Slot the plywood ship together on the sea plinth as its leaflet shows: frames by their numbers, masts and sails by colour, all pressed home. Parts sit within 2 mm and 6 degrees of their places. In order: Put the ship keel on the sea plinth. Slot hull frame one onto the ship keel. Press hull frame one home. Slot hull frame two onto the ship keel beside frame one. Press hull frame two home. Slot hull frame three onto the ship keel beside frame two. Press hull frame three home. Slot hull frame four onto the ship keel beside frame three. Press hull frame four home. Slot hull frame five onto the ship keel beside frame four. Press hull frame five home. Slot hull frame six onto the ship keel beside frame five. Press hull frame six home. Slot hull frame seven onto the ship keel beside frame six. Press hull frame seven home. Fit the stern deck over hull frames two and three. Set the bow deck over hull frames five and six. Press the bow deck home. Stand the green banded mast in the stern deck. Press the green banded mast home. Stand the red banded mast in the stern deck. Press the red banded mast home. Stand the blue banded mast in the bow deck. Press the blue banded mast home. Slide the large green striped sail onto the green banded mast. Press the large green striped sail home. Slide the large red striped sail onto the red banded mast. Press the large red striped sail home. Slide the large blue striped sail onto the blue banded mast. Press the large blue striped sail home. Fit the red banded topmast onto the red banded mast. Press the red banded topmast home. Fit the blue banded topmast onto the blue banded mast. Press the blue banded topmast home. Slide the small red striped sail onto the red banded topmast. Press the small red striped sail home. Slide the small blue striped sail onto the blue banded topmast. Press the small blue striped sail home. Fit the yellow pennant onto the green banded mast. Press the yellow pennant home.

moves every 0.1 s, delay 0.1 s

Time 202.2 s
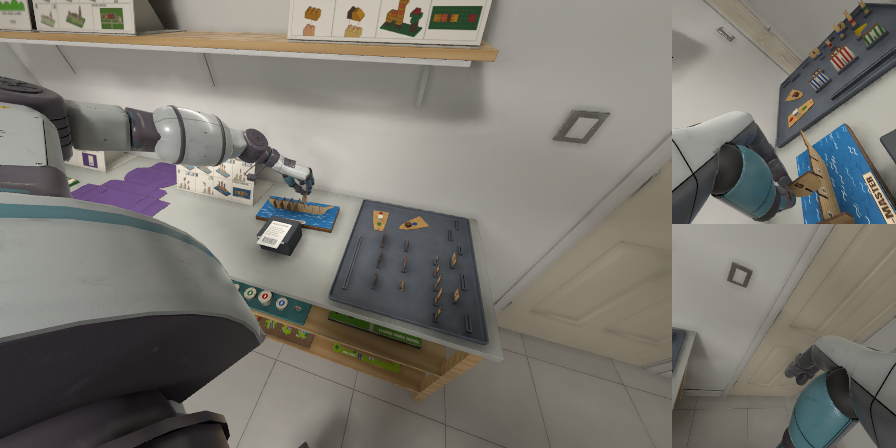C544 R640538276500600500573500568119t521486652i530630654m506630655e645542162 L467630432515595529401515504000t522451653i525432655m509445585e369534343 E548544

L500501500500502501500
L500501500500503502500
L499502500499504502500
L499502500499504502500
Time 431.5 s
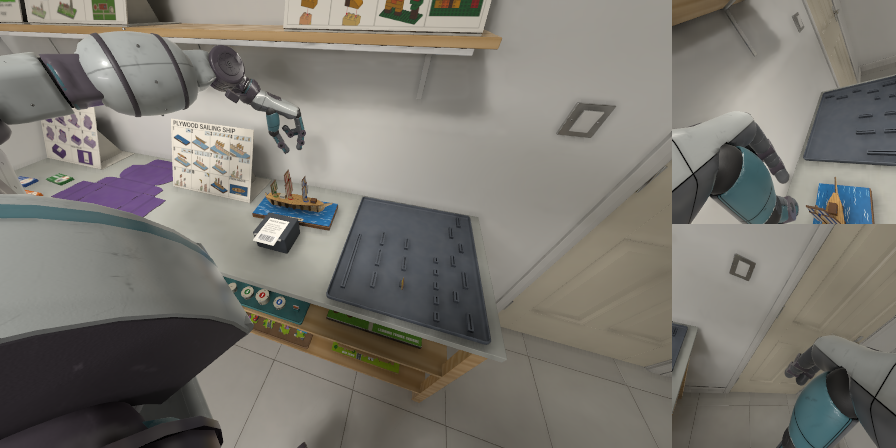C544 R638539274499600499573501568119t521486652i530630654m506630655e644545161 L462580423511599502408511463009t521463654i524421655m509446593e358522329 E548544

R500522499e504528504 L500522499e502513498
R499519499e503526504 L499520499e501515498
R498516500e503522504 L499517500e501514498
R499512500501500499500e503519504 L500513501e501512498
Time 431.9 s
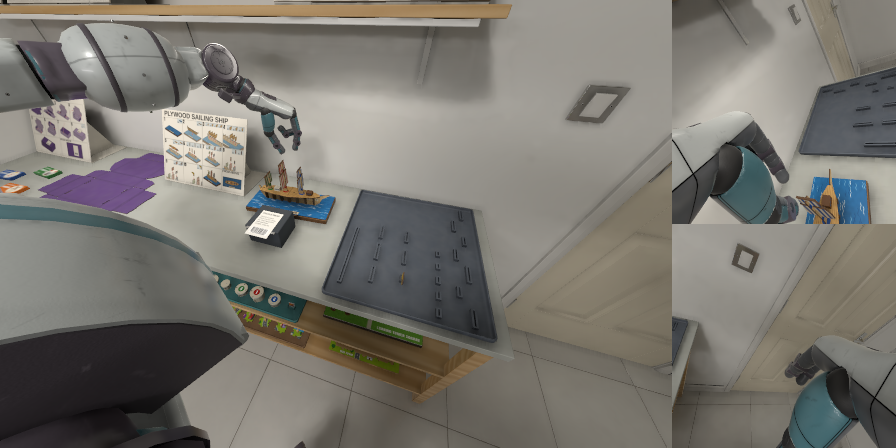C544 R635538271499600500573501568119t521486652i530630654m506630655e643545161 L459579420511599503408511463009t521463654i524421655m509446593e357518327 E548544

Re503514505 L500508500501500499500e501510498
hold
L499498500
hold
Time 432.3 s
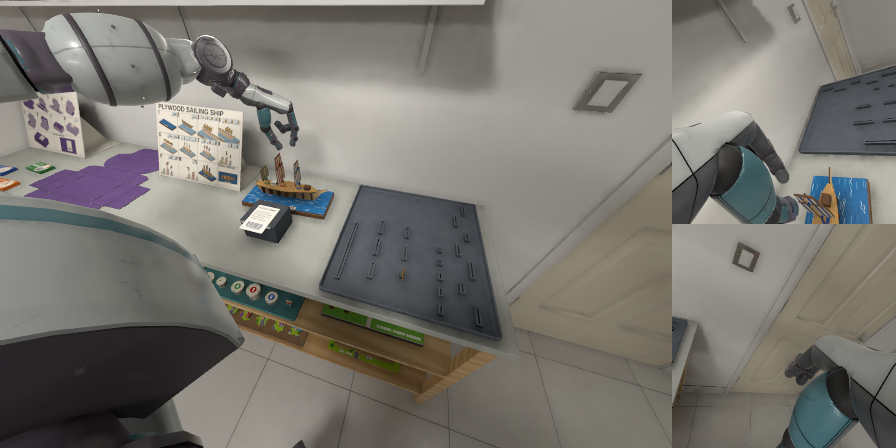C544 R634534270500600501573500568119t521486652i530630654m506630655e643544161 L458575420512599504408512463009t521463654i524421655m509446593e356516325 E548544

hold
hold
R500501500
Le499510502
